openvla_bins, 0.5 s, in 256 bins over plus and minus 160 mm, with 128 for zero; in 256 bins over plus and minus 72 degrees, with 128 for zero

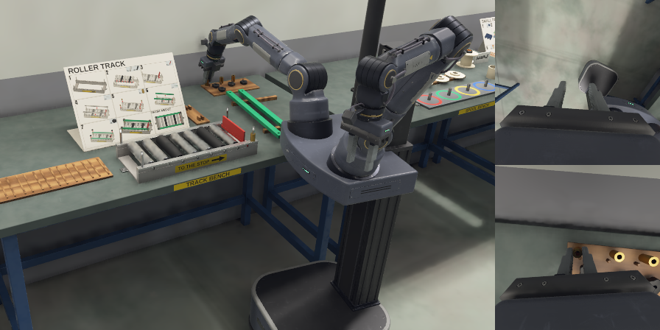R -183 -389 2580, -26 70 66, 74 -29 61, 17. L 270 -8 1365, -6 87 50, -68 -40 62, 43. Base. Camera 981, 6 -87 -49

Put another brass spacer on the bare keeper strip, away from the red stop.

130 106 86 128 128 128 0 128 128 128 128 128 128 100 128 128 128
